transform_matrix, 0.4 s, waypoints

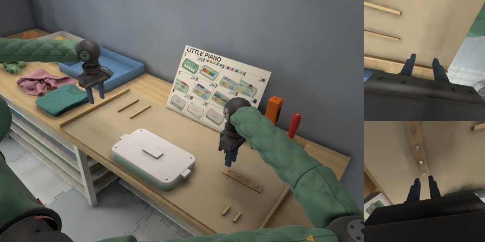R 719 -214 71, 0 0 -100, -100 -6 0, 22. L 593 379 129, 0 0 -100, -100 -6 0, 43. Camera 33 -596 802, 60 54 -59, 67 -74 1
right matrix: 0.062 -0.998 0.001 0.719 -0.998 -0.062 0.001 -0.214 -0.001 -0.001 -1.000 0.071; gripper: 0.022
left matrix: 0.064 -0.998 -0.003 0.593 -0.998 -0.064 0.001 0.379 -0.001 0.003 -1.000 0.129; gripper: 0.043

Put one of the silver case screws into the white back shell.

right matrix: 0.062 -0.998 0.001 0.719 -0.998 -0.062 0.001 -0.216 -0.001 -0.001 -1.000 0.029
left matrix: 0.065 -0.998 -0.002 0.593 -0.998 -0.065 0.003 0.379 -0.003 0.002 -1.000 0.129
